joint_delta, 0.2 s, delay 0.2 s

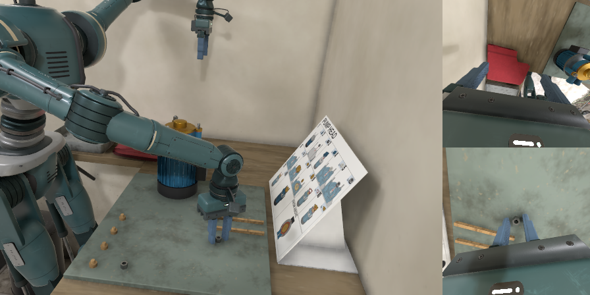R joints 77 21 -106 52 -87 67 -90, 580 -195 27, -1 -1 -100, -84 -54 1, 27. L joints -25 129 31 92 125 -88 20, 440 373 396, 0 0 -100, 0 -100 0, 110. Torso joints 468. Base. Camera 602 -899 553, -5 93 -38, 99 8 8

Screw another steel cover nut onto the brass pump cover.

R501501500501500501500480 B500500500
